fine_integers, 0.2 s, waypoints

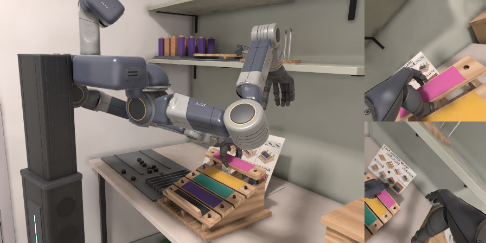R 430 -427 453, 0 0 -100, 100 0 0, 96, tips 15 -12 123, 21 106 124, 4 106 125, -13 107 122, -28 104 102. L 515 -238 193, 37 -10 -93, -90 23 -38, 49, tips 14 -14 124, 24 -78 125, 6 -78 125, -10 -43 56, -22 -42 51. Base. Camera -504 -848 604, 74 64 -21, 66 -75 2
42953,-42674,45268,-22190,-22191,-11,9600,1494,-1202,12307,2112,10563,12425,394,10632,12533,-1255,10667,12163,-2815,10435,10223,51524,-23836,19288,-17643,22667,-4485,4866,1440,-1430,12432,2392,-7779,12546,628,-7813,12535,-1003,-4260,5576,-2156,-4168,5109,0,0,0

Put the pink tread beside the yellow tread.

42938,-42669,45275,-22186,-22187,-10,9600,1492,-1200,12307,2112,10562,12425,393,10631,12533,-1256,10666,12164,-2815,10434,10224,51427,-23882,18794,-17738,22757,-4436,3364,1538,-3236,12134,2279,-6966,12435,648,-6983,12341,-1057,-4227,5605,-2113,-4166,5113,20,-7,0
